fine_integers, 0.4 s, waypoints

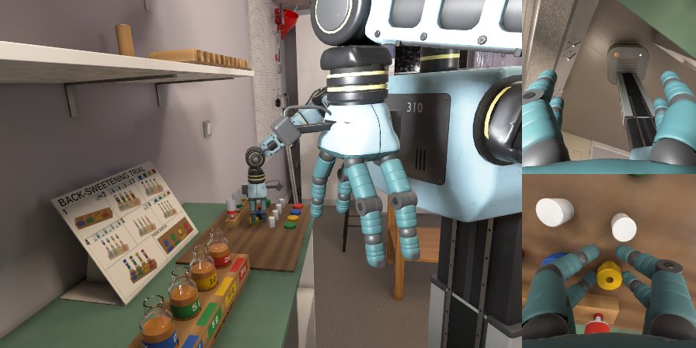R 254 -581 38, 0 0 -100, 28 96 0, 17, tips 19 -18 130, 19 15 129, -19 22 131, -19 -22 131. L 331 200 331, 0 0 -100, 0 -100 0, 112, tips 19 66 131, 19 -66 131, -19 -66 131, -19 66 131. Base. Camera 517 514 485, -24 -94 -25, -96 26 -6
25403,-58089,3805,4443,31099,3,1682,1881,-1819,13012,1857,1483,12938,-1857,2213,13138,-1857,-2168,13140,33079,19974,33061,-31403,-2,27,11170,1857,6611,13104,1857,-6608,13104,-1857,-6609,13104,-1857,6614,13101,0,0,0

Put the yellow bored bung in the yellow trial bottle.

27637,-53891,7729,4418,31098,-1,2445,1877,-2068,13082,1857,2080,13084,-1857,1854,13181,-1857,-1894,13154,33080,19963,33063,-31413,-4,11,11170,1857,6611,13104,1857,-6608,13104,-1857,-6609,13104,-1857,6614,13101,4,4,2
